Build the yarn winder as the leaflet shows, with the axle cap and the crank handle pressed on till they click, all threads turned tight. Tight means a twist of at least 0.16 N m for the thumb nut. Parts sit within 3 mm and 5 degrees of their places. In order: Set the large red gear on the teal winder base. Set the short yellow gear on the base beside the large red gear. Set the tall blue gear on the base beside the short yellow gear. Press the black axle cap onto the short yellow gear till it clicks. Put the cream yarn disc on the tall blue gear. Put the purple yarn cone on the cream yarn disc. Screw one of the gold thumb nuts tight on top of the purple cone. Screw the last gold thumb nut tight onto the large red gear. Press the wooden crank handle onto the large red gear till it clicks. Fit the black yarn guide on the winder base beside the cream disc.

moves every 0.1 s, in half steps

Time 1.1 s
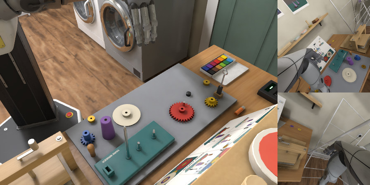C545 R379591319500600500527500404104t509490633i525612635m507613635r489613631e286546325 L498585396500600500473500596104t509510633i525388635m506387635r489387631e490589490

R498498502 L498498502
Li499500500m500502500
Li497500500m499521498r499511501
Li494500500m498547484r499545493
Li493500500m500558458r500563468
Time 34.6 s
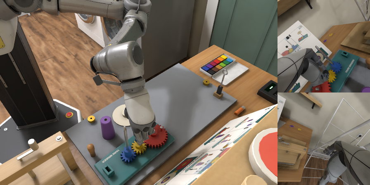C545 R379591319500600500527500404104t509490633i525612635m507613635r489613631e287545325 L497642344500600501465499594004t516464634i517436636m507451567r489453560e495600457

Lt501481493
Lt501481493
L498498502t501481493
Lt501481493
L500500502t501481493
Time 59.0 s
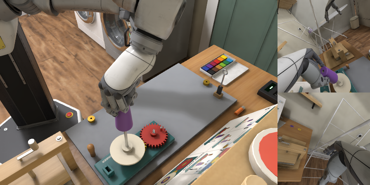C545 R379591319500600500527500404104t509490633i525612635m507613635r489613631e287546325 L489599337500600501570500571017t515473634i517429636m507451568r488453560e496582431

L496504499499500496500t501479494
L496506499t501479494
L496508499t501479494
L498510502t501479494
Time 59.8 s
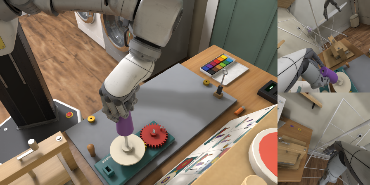C545 R379591319500600500527500404104t509490633i525612635m507613635r489613631e287546325 L489603336501600501570499571017t515474634i516429635m507451568r488453560e496584432

L495508503t501479494
L495508503t501479494
L498508502t501479494
Lt501479494
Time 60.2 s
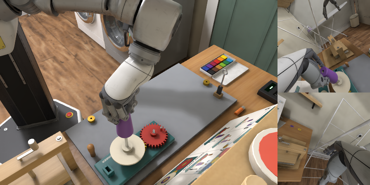C545 R379591319500600500527500404104t509490633i525612635m507613635r489613631e287546325 L489606337501600501570499571017t515474634i516429635m507451568r488453560e496585433

Lt501479494
Lt501479494
Lt501479494
L498500502t501479494
L498512502t500479494
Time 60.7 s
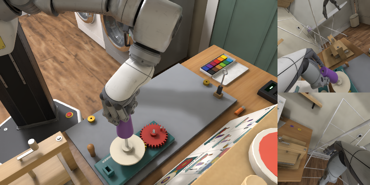C545 R379591319500600500527500404104t509490633i525612635m507613635r489613631e287546325 L489607336501600501570499571017t515474634i516429635m507451568r488453560e496585433

L498530502t500479494
L498552502t500479494
L498566502t500479494
L498560502t500479494
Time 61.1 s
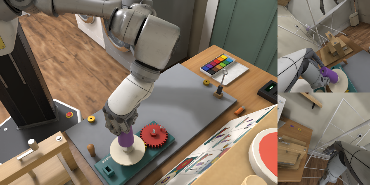C545 R379591319500600500527500404104t509490633i525612635m507613635r489613631e287546325 L489619337501600501570499571017t515474634i516429635m507451568r488453560e496590434

L498546502t500479494e499518506
L498530502t500479494
L498514500t500479494
Lt500479494
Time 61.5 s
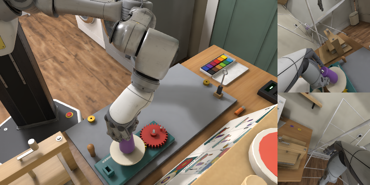C545 R379591319500600500527500404104t509490633i525612635m507613635r489613631e287546325 L489624336501600501570499571018t515474634i516430635m507451568r488453560e496593436

L498500502t500478495
Lt500478495
Lt500478494
Lt500484496i503515496
Lt500494499i501505499
L498498500t500501500i499500500
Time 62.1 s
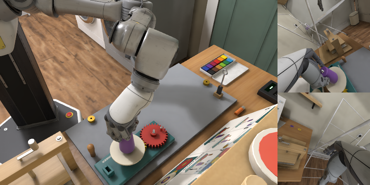C545 R379591319500600500527500404104t509490633i525612635m507613635r489613631e287546325 L489624337501600500570499571018t514474634i517429636m507451568r488453560e496593436

Li499499500
hold
L498488502t500500499i500499500
L498476502t499502500i500497500
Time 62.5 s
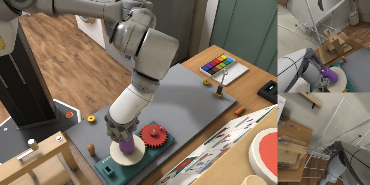C545 R379591319500600500527500404104t509490633i525612635m507613635r489613631e287546325 L489624336501600501570499571021t514476634i516428636m507451568r488453560e496592436

L498460502t499506500i500491500m500501503r500501503
L497448503t498508500i500489500m500501506r501503507
L498452502t498510500i500488500m500500506r501503507
L498466502i501491500m500500507r500502507
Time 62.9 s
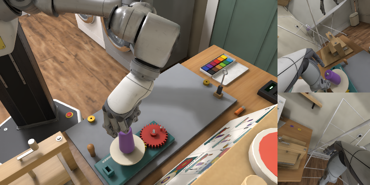C545 R379591319500600500527500404104t509490633i525612635m507613635r489613631e287546325 L489615336502600500570499571034t513484634i516416636m507452573r489456566e496589434

L498480502t499504500i500495500m499500506
Lt500501500m499501505r500500503
Lt500499500
Lt500499500
Lm500500501
Lt500502500i501496500m500500505
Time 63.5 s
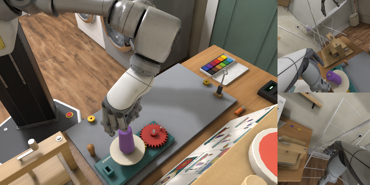C545 R379591319500600500527500404104t509490633i525612635m507613635r489613631e287546325 L489613336501600501570499571039t512487634i516411636m506453580r489456571e496588434

Lt498509501i504489501m499498522
Lt497517500i505483500m499477544
Lt497519499i506485500m500442548
Lt498514498i504491499m501445531
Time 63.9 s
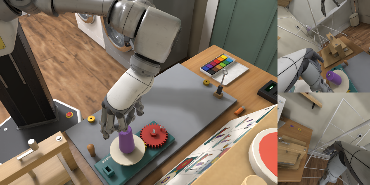C545 R379591319500600500527500404104t509490633i525612635m507613635r489613631e287546325 L489613336501600501570499571075t510503634i521394636m505431626r489456571e496588434

Li505494499m501458510
Li503497499m501482500
hold
L495496503t501496501i500499500m500502500
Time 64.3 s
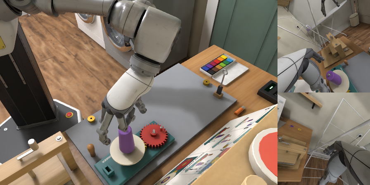C545 R379591319500600500527500404104t509490633i525612635m507613635r489613631e287546325 L489613336501600501570499571104t509510633i525390636m507388635r489456571e496588434

L490494510t501493501i500502500m500508500
L483494519500502500500t502490501i500506500m500511500
L472506533500506500500t502490500i500509500m500511500
L464518543500506500500t502491500i500510499m500511500
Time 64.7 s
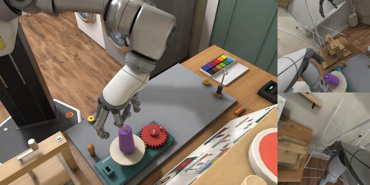C545 R379591319500600500527500404104t509490633i525612635m507613635r489613631e287546325 L487612339501600500571499570089t510501634i525395636m507397635r489456571e497587438

L461528546500504500500t502491500i500509500m500511500
L461532546500504502500t502490500i500509500m500511500
L459534544500506502500t502490500i500510500m500511500
L461534545t502491500i500510500m500510500
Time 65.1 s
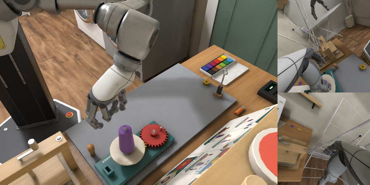C545 R379591319500600500527500404104t509490633i525612635m507613635r489613631e287546325 L477620349501600500574499567060t512488634i525409636m506413635r489456571e498588449

L461536545500504500500t501491500i500510500m500505500
L461536545500506500500t500498500i500505500m500503500e499494539
L462538543502506502500t500497500i500504500e498500534
L464538543502504502500t500499500m500502500e497504532
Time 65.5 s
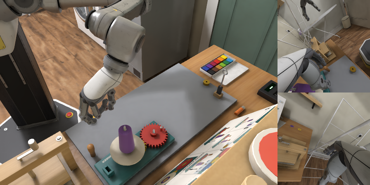C545 R379591319500600500527500404104t509490633i525612635m507613635r489613631e287546325 L469628359501600500576499565047t513481634i525418636m506419635r489456571e497586459

L464540543500504502500t500492499i500505499m500505499r500500499e496500534
L464540543500504500500t500498500i500501500m501500500r500500501e496504534
L464540541500504500500m500499500e496504528
L464542539500506502500r500500501e496510528
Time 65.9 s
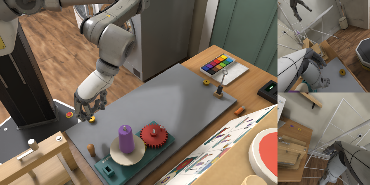C545 R379591319500600500527500404104t509490633i525612635m507613635r489613631e287546325 L462637367501600500578499562041t514477634i525421636m507421635r489457571e496586467

L467544538500506502500m500499500
L471546537500506500500
L478538526
L486528515500502500500
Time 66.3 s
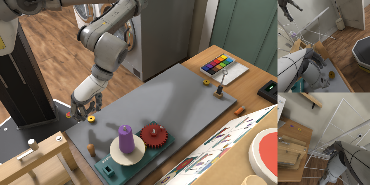C545 R379591319500600500527500404104t509490633i525612635m507613635r489613631e287546325 L456647374501600500580500559042t514478634i525420636m507420635r489456572e495589472

L492514506500502500500
L497504503
hold
hold
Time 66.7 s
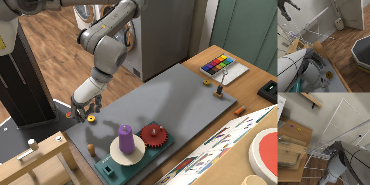C545 R379591319500600500527500404104t509490633i525612635m507613635r489613631e287546325 L455649375500600500581500559042t514478634i525420636m507420635r489456572e495590472

L499518504t500498500i500503500m500502500
L501536506502502500500t501495500i500506500m500505500
L501534504t501495500
L500520502500500500500t501495500i500506500m500505500
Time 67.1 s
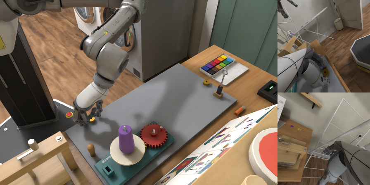C545 R379591319500600500527500404104t509490633i525612635m507613635r489613631e287546325 L456656375500600501581500558033t515474634i525426636m507424635r489456572e495594472

L498508502t501496500i500506500m500505500
Lt501496500i500506500m500505500
L498498502t501496500i500506500m500505500
Lt501496500i500506500m500505500
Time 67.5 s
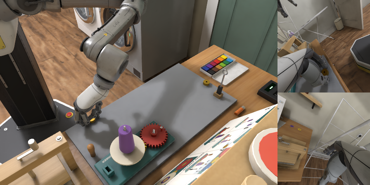C545 R379591319500600500527500404104t509490633i525612635m507613635r489613631e287546325 L456656375500600500581500558023t515470634i525432636m507430635r489456572e495594472

Lt501496500m500505500
Lt500501500i500501499m500505500
Lt500495499i500505498m500502499
Lt501487496i499508497m500504497r500500497
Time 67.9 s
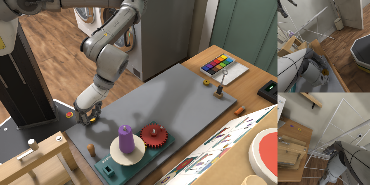C545 R379591319500600500527500404104t509490633i525612635m507613635r489613631e287546325 L456656375500600500581500558020t515469635i526434636m507433635r489456572e495594472

Lt502483495i499509497m500505497
Lt501484496i498508498r500500497
L498494502500498500500t501485496i498509498r500500497
L500480500500490500500t501485496m499506498r500500497
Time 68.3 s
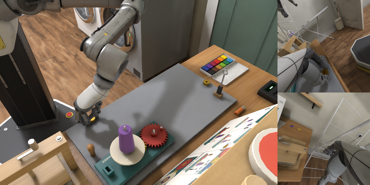C545 R379591319500600500527500404104t509490633i525612635m507613635r489613631e287546325 L456656375500600501580500560018t516467634i526434636m507433635r489456567e495594473

L503464497500476500500t501485496i498510497r500500497
L509444486500458500500t501485496r500499497
L520428476500442500500t501483495i498511496m500507497r500499497
L528420465500436500500t502481494r500499497
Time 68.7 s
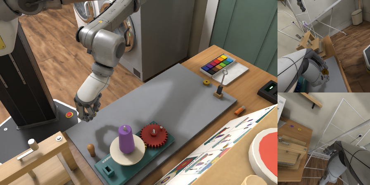C545 R379591319500600500527500404104t509490633i525612635m507613635r489613631e287546325 L458645372500600501560499580017t516467634i526435636m506434635r489456564e495585475

L536420457498434500500t502480494i498512496m500508497r500499497
L540422450498434500500t502480494i498511496
L543424446498432498500t501481494r500499498
L545426445500432498500t501481494r500499499
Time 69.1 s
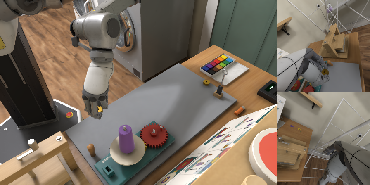C545 R379591319500600500527500404104t509490633i525612635m507613635r489613631e287546325 L467629362499600501515499599017t516467634i526435636m506434635r489454561e496578472

L548428443498434500500t501481493
L550430442498434500500t501481493
L550434442500432498500t501481493
L548442443500432498500t501481494
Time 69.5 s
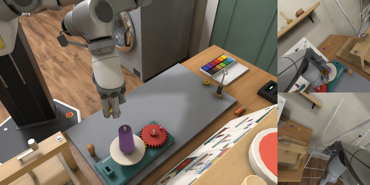C545 R379591319500600500527500404104t509490633i525612635m507613635r489613631e287546325 L480613348498600501460499592016t516467634i526435636m506434635r489454560e498579457

L543452444498434498500t501481494
L540472450501434496500t501481494
L532492458501438496500t501481494
L518514473500454498500t501481494
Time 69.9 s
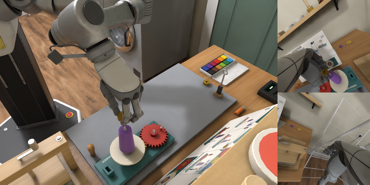C545 R379591319500600500527500404104t509490633i525612635m507613635r489613631e287546325 L489609338498600500423499564016t516467634i526435636m506434635r489454560e497585437

L504526491500472498500t501481494
L498520500500486498500t501481494
Lt501481494
L498498502500500498500t501481494
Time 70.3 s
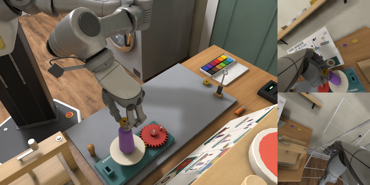C545 R379591319500600500527500404104t509490633i525612635m507613635r489613631e287546325 L489613337499600500417499556016t516467634i526435636m506434635r489454560e496589433

Lt501481494
Lt501481494
L495502503500500498500t501481494
L493504503498500498500t501481494
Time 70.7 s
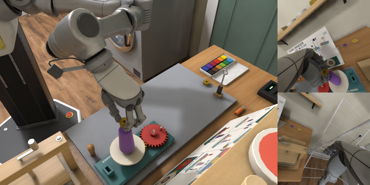C545 R379591319500600500527500404104t509490633i525612635m507613635r489613631e287546325 L489613337500600500417500556016t516467634i526435636m506434635r489454560e496589433

L495506503t500481494
L498506502t500481494
L498508502t500481494
L496508501t500481494
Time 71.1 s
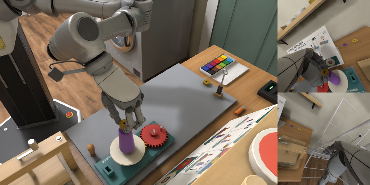C545 R379591319500600500527500404104t509490633i525612635m507613635r489613631e287546325 L489615337500600499417501556016t516467634i526435636m506434635r489454560e496590434

L498508502t500481494
L498506502t500481494
L498504502t500481494m500508496
Lt500481494
Lt500481494
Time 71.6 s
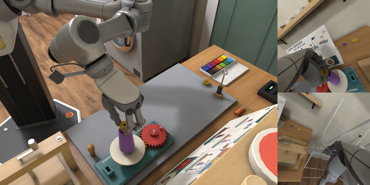C545 R379591319500600500527500404104t509490633i525612635m507613635r489613631e287546325 L489617337501600499417501556016t516467634i526435636m507434635r489454560e496591434

Lt500481494m500508497
Lt500486496i498508497m500506498
Lt500495499i499503499m500502499
Lt500501500i500499500m500499500
hold
Lt500501500m500499500
Li500499500m500499500
Lt500503500i500497500m500497500
Lt499507500i500491500m500493500r500501503
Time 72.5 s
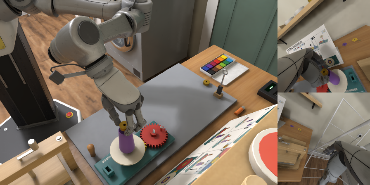C545 R379591319500600500527500404104t509490633i525612635m507613635r489613631e287546325 L489617337500600499417501556022t515470634i526432636m507431635r489454560e496591434

Li499491499m500492500r500502506
Lt499503500m500495500r500503507
Li500498500r500502507
Lt500499500
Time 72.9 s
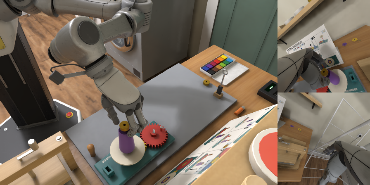C545 R379591319500600500527500404104t509490633i525612635m507613635r489613631e287546325 L489617337500600499417501557036t514475634i525423635m507424635r489457568e496591434

Lr500500503
Li500501500
L498496500
L500496482r500500501
L504496466502500500500
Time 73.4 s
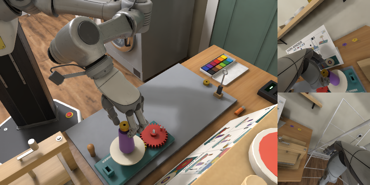C545 R379591319500600500527500404104t509490633i525612635m507613635r489613631e287546325 L489617335500600499417501556034t514474634i526424635m507424635r489457571e496591432

L510496482
L518498510
L531496527
L533496534t501494500
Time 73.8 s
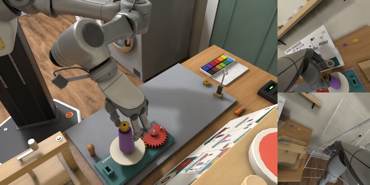C545 R378591319500600500527500404104t509490633i525612635m507613635r489613631e287546325 L492616335500600500417500556043t513483635i526424635m507424635r489457571e496591433

L495498540t502489499
L450500540t502488499
L442498520t501497500
L457496492t500501500
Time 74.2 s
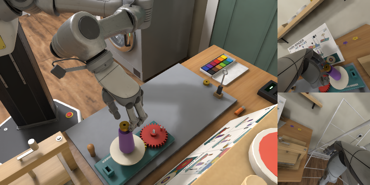C545 R379591319500600500527500404104t509490633i525612635m507613635r489613631e287546325 L488616341501600500417501556035t515472634i526418636m507424635r489457571e497590437

L460498479i500507499
L463498475t500502500i499510499m501503500
L499498467i499509499m501510499
L541500462i500502500m501515498
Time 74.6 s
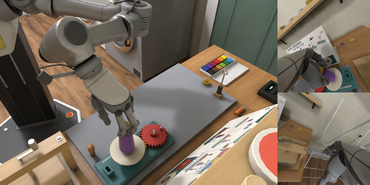C545 R379591319500600500527500404104t509490633i525612635m507613635r489613631e287546325 L484616335500600500417500556035t515474634i525426635m507419636r489457571e495592429

L551498485i500499500m500510498
L537498510i500497500m500501500
L533498526m500498500
L532498530i500499500
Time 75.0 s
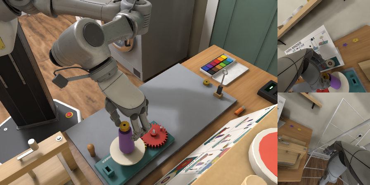C545 R378591319500600500527500404104t509490633i525612635m507613635r489613631e287546325 L492616335500600500418500557041t513483635i526424635m507426635r489457571e496591432

L494498537t502490499m500498500e507486532
L450498540t502489499
L444496520t501496499
L459496493t500501500
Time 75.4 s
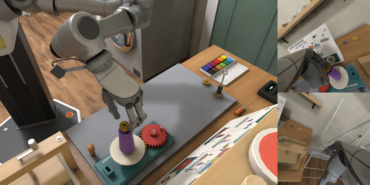C545 R379591319500600500527500404104t509490633i525612635m507613635r489613631e287546325 L488616341501600500417501556035t515472634i526418636m507424635r489457571e497589437

L460498479i500507499
L463498475i500510499
L498500465i499510499m501510499
L540500460i500503499m501515497
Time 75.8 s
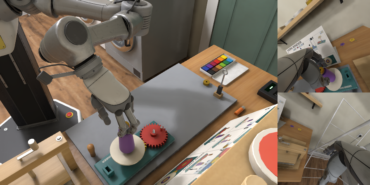C545 R379591319500600500527500404104t509490633i525612635m507613635r489613631e287546325 L484616335500600500417500556036t515474634i526426635m507419636r489457571e495592429

L551498485i500499500m500510498
L538498513m500501499
L533498526i500498501m500498501
L532498530m500497501
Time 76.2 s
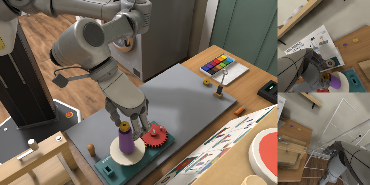C545 R379591319500600500527500404104t509490633i525612635m507613635r489613631e287546325 L491617334500600500418499557039t513481635i526425635m507427634r489457571e496590433

L494498536t502491499m500498501
L450498540t502490499
L444496520t501496500
L459496493t500500501
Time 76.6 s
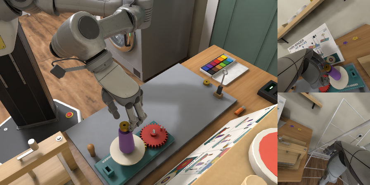C545 R379591319500600500527500404104t509490633i525612635m507613635r489613631e287546325 L489617342500600500417501556035t515473634i526420636m507425635r489457571e497590437

L460498479i500508499
L463498475t500502500i499511498
L500500465i499510498m501510498e493504468
L540500460i500503499m501515496
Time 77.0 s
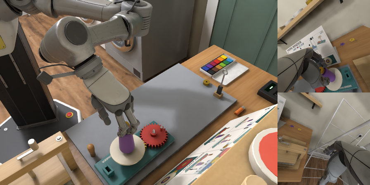C545 R379591319500600500527500404104t509490633i525612635m507613635r489613631e287546325 L483616337500600500417500556038t514474634i526426635m506414637r489457571e495592430

L549498482i500498500m500510497
L539498511i500497501m500501500
L535496526m500498501
L539496527t501494499m500497501
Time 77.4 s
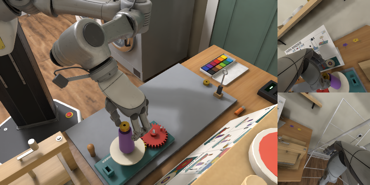C545 R378591319500600500527500404104t509490633i525612635m507613635r489613631e287546325 L492617335500600500417500557041t513483635i526424636m507426635r489457571e496590433

L527496514t502490499
Lt502489499
L500498500t502491499
Lt501493499
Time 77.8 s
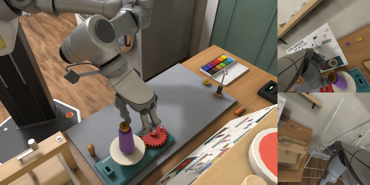C545 R379591319500600500527500404104t509490633i525612635m507613635r489613631e287546325 L497617337500600500418500557035t514475634i526424636m507425635r489457571e497589436

L491496504
L463498520
L437498535
L440496519
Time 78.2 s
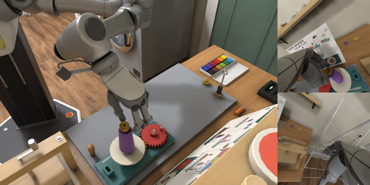C545 R379591319500600500527500404104t509490633i525612635m507613635r489613631e287546325 L492617340500600500418500557029t515470633i526424636m507425635r489457571e497589438

L459496493t499503501
L460500477t499505501i500508499
L461500475i500511498
L498500465i499510498m501509499
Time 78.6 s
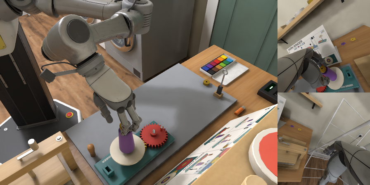C545 R379591319500600500527500404104t509490633i525612635m507613635r489613631e287546325 L484616338501600500417501556040t515473634i526421636m506413637r489457571e496591431

L540500460i499503499m501515498
L551498483i500498500m500509498
L539498511i500497501m500501500
L533496526m500498500e509482533
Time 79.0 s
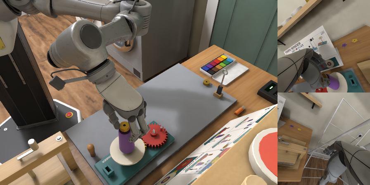C545 R379591319500600500527500404104t509490633i525612635m507613635r489613631e287546325 L491617333500600500418499557038t514480635i526425635m507427635r489457571e495591431

L532496530t501494499e509482535
L494498537t502490499
L449500542t502489499
L442498520t501496500
